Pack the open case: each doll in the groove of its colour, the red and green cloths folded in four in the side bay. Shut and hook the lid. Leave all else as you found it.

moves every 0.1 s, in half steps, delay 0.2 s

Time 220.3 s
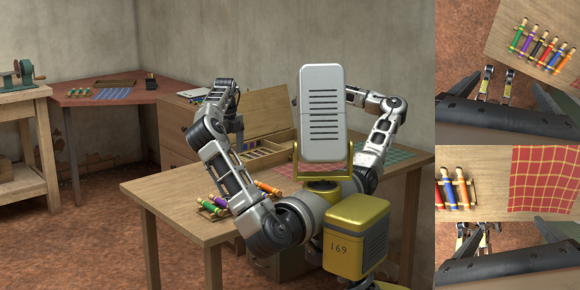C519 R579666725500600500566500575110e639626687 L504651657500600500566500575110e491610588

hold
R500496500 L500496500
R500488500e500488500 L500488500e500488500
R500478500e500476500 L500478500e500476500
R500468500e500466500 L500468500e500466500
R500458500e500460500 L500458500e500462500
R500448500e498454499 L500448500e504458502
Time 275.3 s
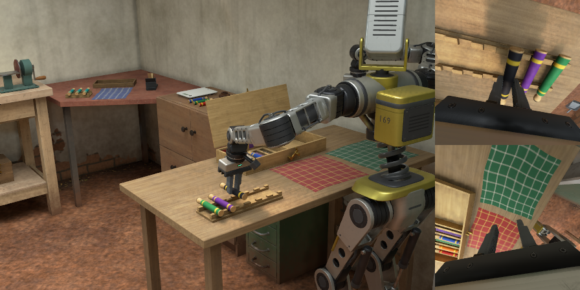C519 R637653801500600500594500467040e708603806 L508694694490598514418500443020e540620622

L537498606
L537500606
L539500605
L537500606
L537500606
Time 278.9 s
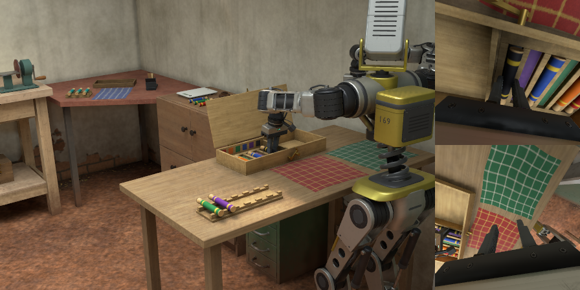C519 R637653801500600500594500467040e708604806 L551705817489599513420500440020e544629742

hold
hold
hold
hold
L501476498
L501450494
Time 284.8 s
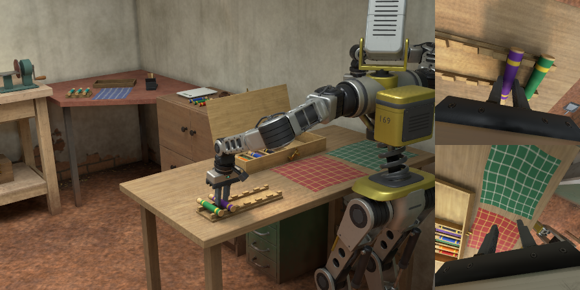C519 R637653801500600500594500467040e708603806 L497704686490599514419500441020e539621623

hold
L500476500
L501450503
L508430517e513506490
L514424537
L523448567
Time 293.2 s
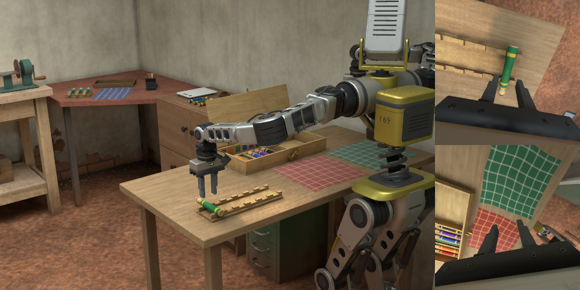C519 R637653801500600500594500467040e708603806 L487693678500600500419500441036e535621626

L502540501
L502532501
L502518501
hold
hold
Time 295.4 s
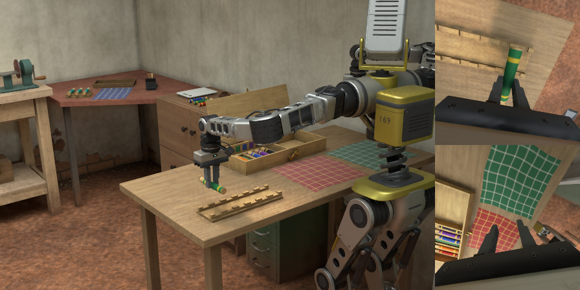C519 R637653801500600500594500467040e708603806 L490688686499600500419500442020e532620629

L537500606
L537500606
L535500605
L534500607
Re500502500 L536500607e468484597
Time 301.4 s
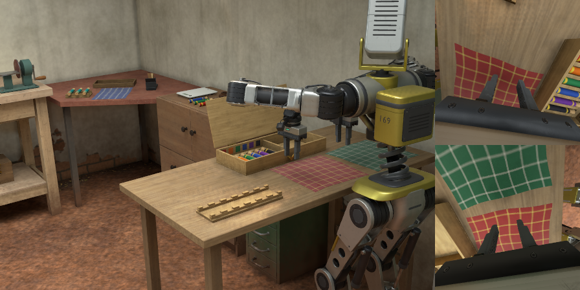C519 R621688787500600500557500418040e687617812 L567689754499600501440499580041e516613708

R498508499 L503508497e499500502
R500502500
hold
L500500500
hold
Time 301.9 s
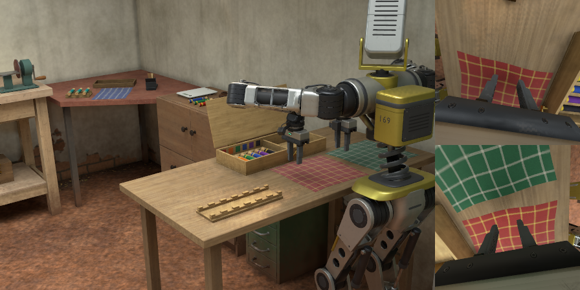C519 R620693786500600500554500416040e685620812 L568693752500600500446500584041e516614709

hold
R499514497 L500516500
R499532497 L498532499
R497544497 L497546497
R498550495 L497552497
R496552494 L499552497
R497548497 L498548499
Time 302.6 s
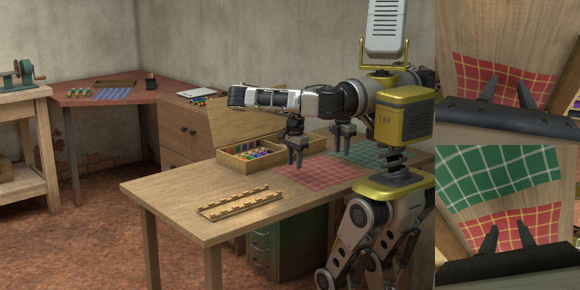C519 R620699786500600500554500416040e683623812 L568699752500600499446500584041e516618709

R498536499 L498538499
R501524498 L501524498
R500512500 L501512498
hold
L500504500500500500497
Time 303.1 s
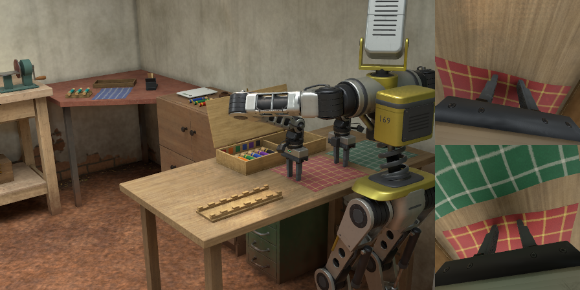C519 R619710785500600500554500416040e681629811 L568710752500600500446500584041e517624711

hold
hold
hold
hold
R500504500500500500494 L500504500501500498494
hold
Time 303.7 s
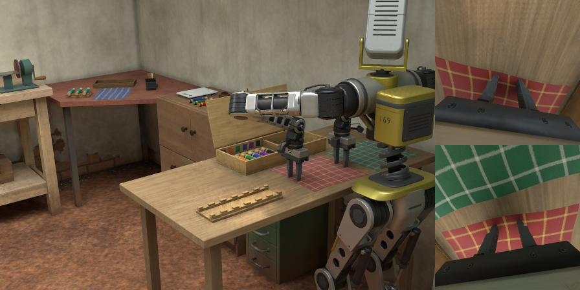C519 R619710785500600500554500416040e681629811 L568710752500600500446500584038e517624711

R500504500500500500494 L498504499500500500494
hold
R500504500500500500494 L498504499500500500494
hold
R500504500500500500494 L500504500500500500494
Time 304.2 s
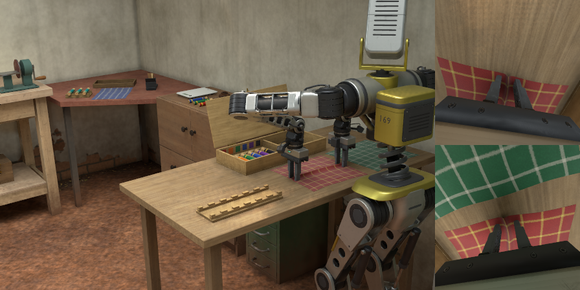C519 R619710785500600500554500416028e681629811 L568710752500600500446500584027e517624710

hold
R500504500499500502494 L498504499500500500495
hold
R500504500500500500497 L500504500500500500497
hold
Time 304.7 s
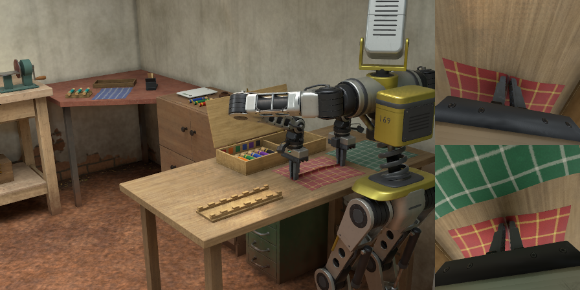C519 R619710785500600500554500416011e681630811 L568710752500600501446500584010e517624710

R500504500500500500497 L498504499500500500497
hold
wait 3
L501504498498500499504
hold
hold
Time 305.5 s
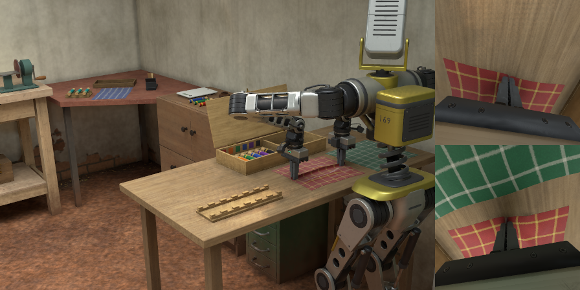C519 R619710785500600501554501416002e681630811 L568710752500600501446500584002e517624710

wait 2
R500480500 L498482499
R500454500 L498456499
R500428500e508456506 L500426500e493456490
R500412500 L500410500
R498406504 L499404502
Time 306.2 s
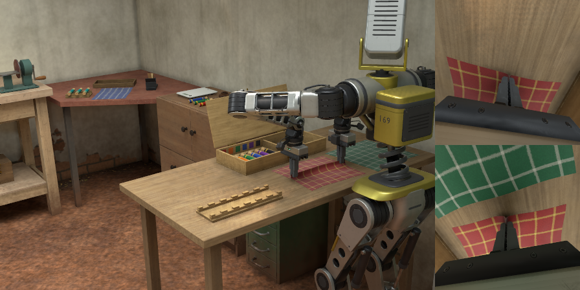C519 R619707785500600500554500416002e682627812 L567707752500600500446500584002e516622709

R496408509 L497406507
R488418527 L487418525
R478432545 L478432545
R468454563 L469454565e512474523
R464474572 L464474572
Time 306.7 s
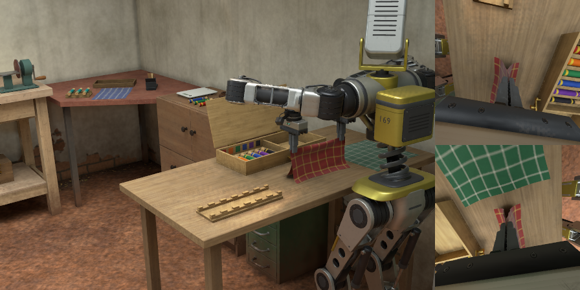C519 R618681787499600501554501416002e685614812 L566681754500600500446500584002e515609706

R469486565 L468488563
R477492547 L477494547
R487496525 L487496525
L496498509
L499500502
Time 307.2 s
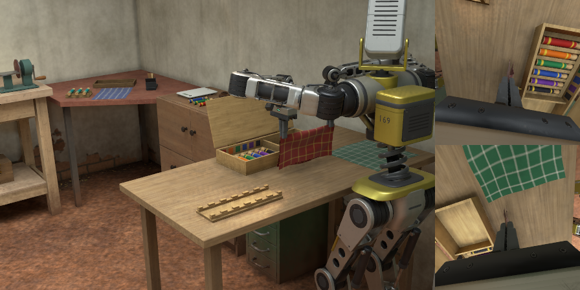C519 R610673804500600500554500416002e681611812 L559673770501600499446501584002e518606712

hold
hold
R505520493502500501500 L506520492503500503500
R512540483505500502500 L510542482505500504500
R516552472507502505500 L516552472507500505500
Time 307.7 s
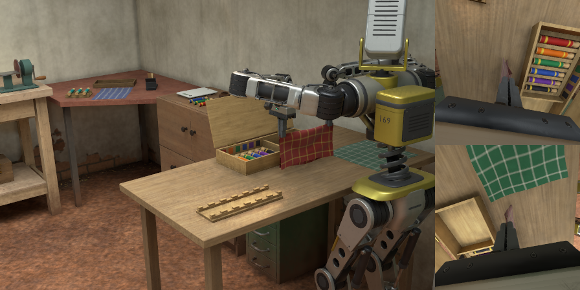C519 R609673805500600500554500416002e681611812 L558673772500600500446500584002e518606712

R522556464508502506500e515516500 L522554464509500504500
R527554457510500507500 L527554457511500505500
R531552455510500507500 L530552452510500507500e496518494
R532552453508500506500 L532552453510500507500
R532552453508500506500 L532552453508500506500
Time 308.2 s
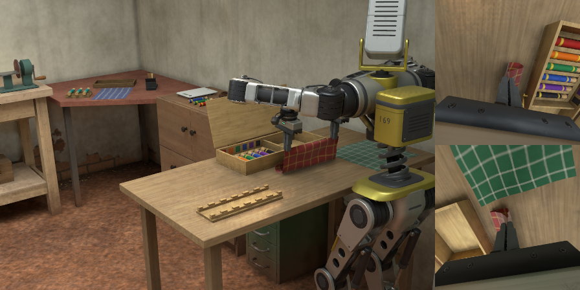C519 R614687797496600507553509416002e684616812 L563687763496600507446492584002e517612710

R532550453510500507500 L530552452508500506500
R530550452510500507500 L530550452510500507500
R530548452508500506500 L530548452510500507500
R529544454508500506500 L528544456508500506500
R525532463507500503500 L525532463507500505500
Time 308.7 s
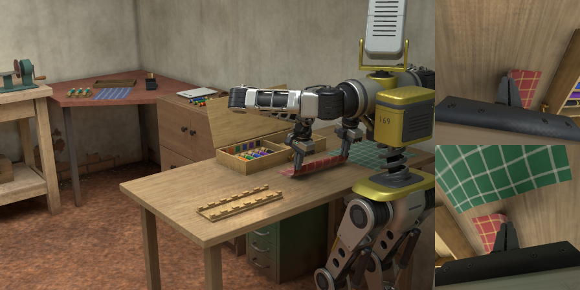C519 R623701784489598516553520417002e687625812 L571701750490598516447481583002e517620711

R519520471505500502526 L519520471505500502526
R509510484 L509510484
hold
L500500500
hold
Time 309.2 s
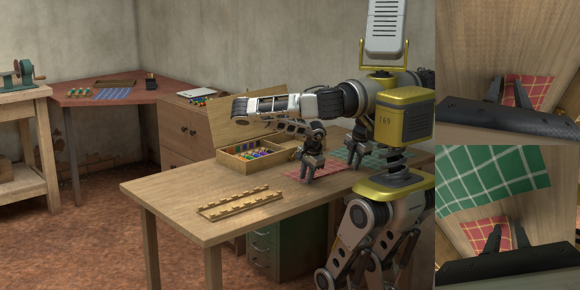C519 R629708775486597522552526418028e686634810 L577708741487597522448474581028e519630713

hold
hold
R503476497498498499500 L502476496498500499500e498478504
R498456499495494498527 L508454492495496496527
R473458517490474498500 L524456491495476491500
R447470536485450500511 L538470488499454487532
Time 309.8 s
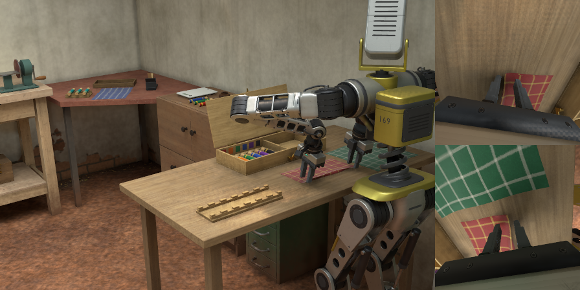C519 R629705774486597521553525419033e686632811 L577705741487597521447475581028e519628713

R431478542482438501500 L544480493503444484500
R427486538482434501500e482462505 L548486501505440485500
R425488531482432501500e463474504 L548490510506438485500
R429488523483432499500e449486502 L546492520509436484500
R433490514485432495500 L543490527513436486500
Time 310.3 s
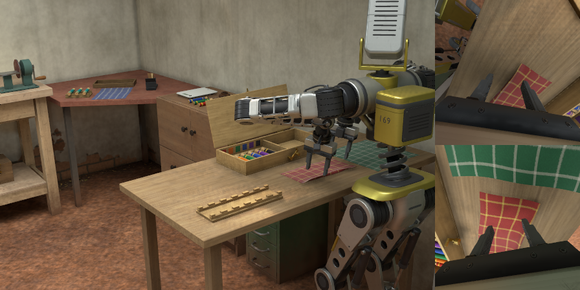C519 R613698783482598498586515451060e686621812 L588698739491598517414484549060e522631717

R434488506485432494500 L538490534514436489500e536534533
R442488499484432491500 L532490542514436489500e538526532
R447490492484432491500 L527490547515436491500
R453490488487434490500 L522490549516438494500
R462490488490438489500 L515490550517440496500e538500538
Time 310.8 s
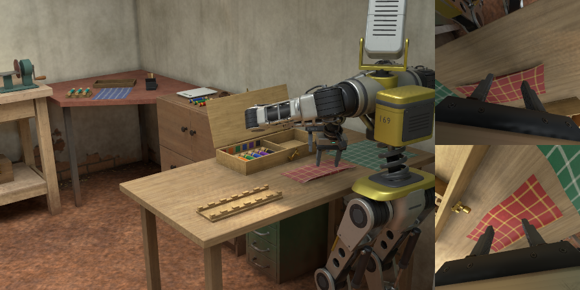C519 R595695786497597475599506511060e667620811 L599695749491597523401493489060e531641726

R472492490493452490500 L508492541512452497500e526470540
R482496492496466494500 L502494529510468498500e518468530
R493498497497482497500 L503496514504482500500e508482517
L502498505e504496506
hold
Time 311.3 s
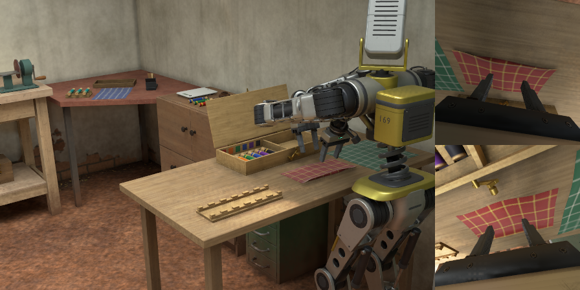C519 R587693783518594471585500553060e648623804 L602693759482594529415500447060e540640735

R500500500502500501500
hold
hold
hold
R497522501500498500500 L499522502500498500500
R497546501500494500500 L501546503502494501500
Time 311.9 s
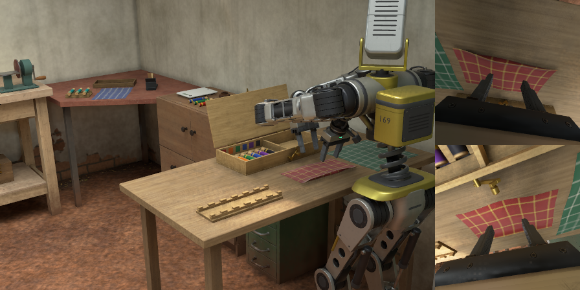C519 R587693783518594471584500554060e647623804 L602693760481594528416500446060e540639736

R496562500500492500500 L502562505502494501500
R497564501500494500500 L504564506501494498500
R498554499500496500500 L502552505501494498500
R499538502 L501536503
R500518500500498500500 L500518500
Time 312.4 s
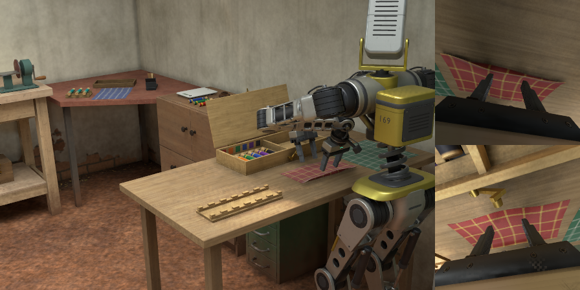C519 R586705783520594472582500557060e644630801 L602705761480594528418500443060e542646734

R500506500 L500506500
hold
hold
R500506500500500500494 L500506500498500499494
hold
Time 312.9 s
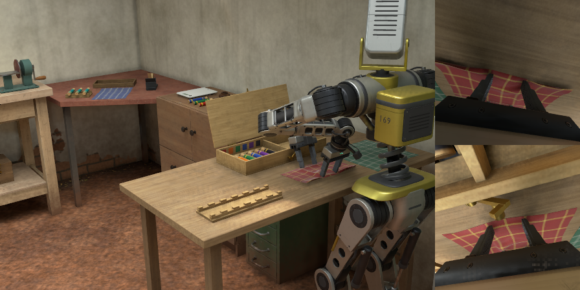C519 R586709783520594472581500559060e643632800 L602709761480594528419500441060e543648734

R502506501500500500494 L500506500498500499494
hold
R502506501500500500494 L498506499500500500494
hold
R502506501500500500494 L498506499498500499494
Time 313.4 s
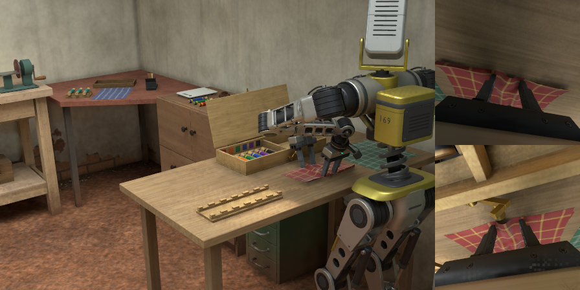C519 R586709783520594472581500559042e643632800 L603709761480594528419500441042e543648734

hold
R502506501500500500494 L498506499500500500494
hold
R502506501500500500494 L498506499498500499494
hold
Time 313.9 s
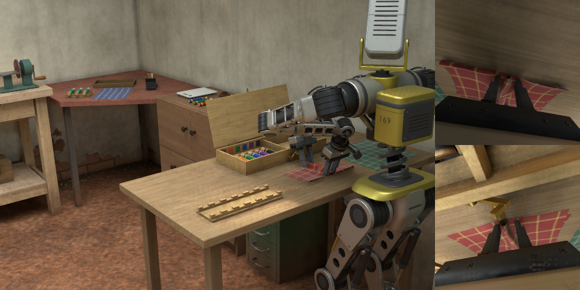C519 R586709783520594472581500559030e643632800 L603709761480594528419500441031e543648734

R500506500500500500494 L500506500500500500494
hold
R502506501500500500494 L498506499498500499494
L498506499498500499500
R502506501501500498496 L498506499500500500495
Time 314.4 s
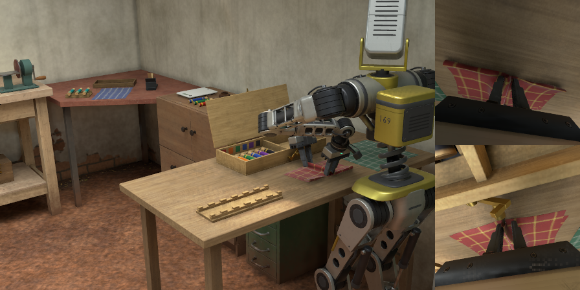C519 R586709783520594473581500559013e643632800 L603709761480594528419500442014e543648734

hold
R502506501500500500497 L498506499498500499497
hold
R502506501500502500497 L500506500498500499497
hold
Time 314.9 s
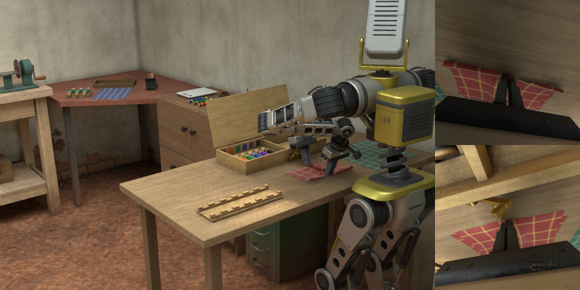C519 R586709783520594473581500559003e643632800 L602709761480594528419501441006e543648733

hold
R502506501500500500504
hold
L500506500500500500504
hold
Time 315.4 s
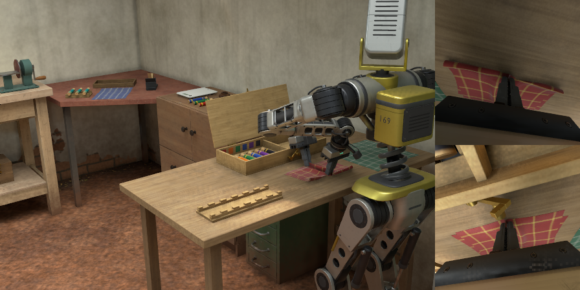C519 R586709783519594473581500559003e643632800 L602709761480594528419500441003e543648733

hold
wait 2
R502488501 L500486500
R502464501 L500464500
R501432503 L500432500e498466514
R500408500 L501410498e495438526
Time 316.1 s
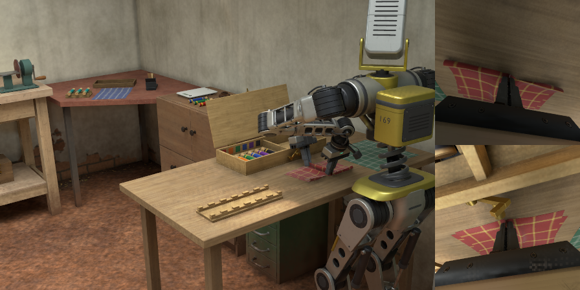C519 R586709783520594473581500559003e643632800 L602709761480594528419500441003e543648734

R500396500 L500396500e497416531
R500390500 L500392500e498396530
R500388504 L497390501497502501500e499380522
R500394509498504499500e504470502 L496394505497504503500e498380510
R499416528497516503500e519456506 L487416520496516505500e488400493
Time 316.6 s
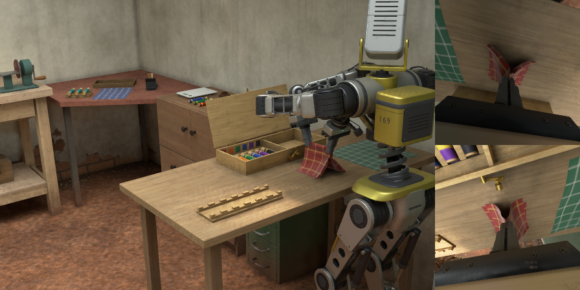C519 R586684783519594473581500559003e646619804 L602684761480594528419501442003e541629740

R497442551495528507500 L474442539495526507500e483434479
R494468563495534511500 L466470548495532511500
R495490566495536511500 L464488552495536511500
R497498566495536511500 L463498554497536512500
R495500566497536512500 L463500556497536512500
